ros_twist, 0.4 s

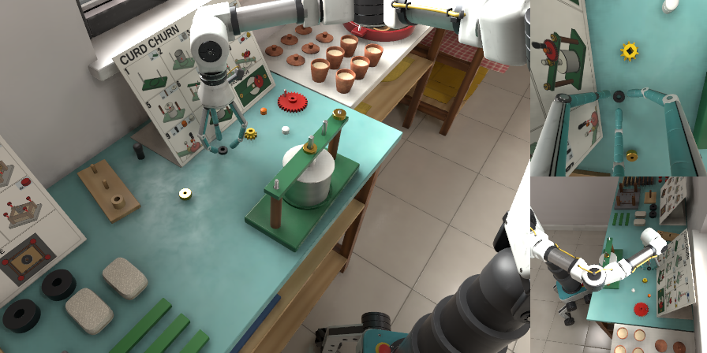R 582 -376 829, 0 0 -100, -48 88 0, 37, tips 0 -25 199, 22 13 199, -21 13 199. Base. Camera 370 333 1556, 9 -64 -76, -99 -14 0

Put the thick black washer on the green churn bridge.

twist: {linear: {x: -0.001, y: 0.005, z: -0.033}, angular: {x: 0.00, y: 0.00, z: 0.00}}
gripper: {position: 0.038}
thumb: {thumb_x: 0.000, thumb_y: 0.000, thumb_z: 0.000}
index: {index_x: 0.000, index_y: 0.000, index_z: 0.000}
middle: {middle_x: 0.000, middle_y: 0.000, middle_z: 0.000}
cmd_vel: {linear: {x: 0.000, y: 0.000}, angular: {z: 0.000}}
